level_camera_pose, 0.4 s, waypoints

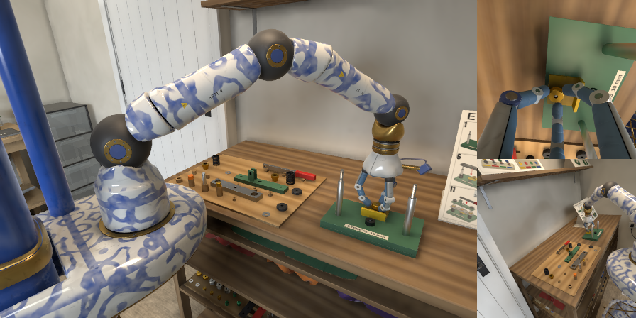R 349 415 660, 0 100 1, -87 0 -50, 26, tips 0 -21 146, 20 8 146, -17 12 146. Base. Camera 464, -2 38 93, 100 6 0
R587604415500600501413500450026t500500500i500500500m500500500 B500500500

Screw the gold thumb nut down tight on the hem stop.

R587603415500600501461501408028t500499501i500503501m498499501
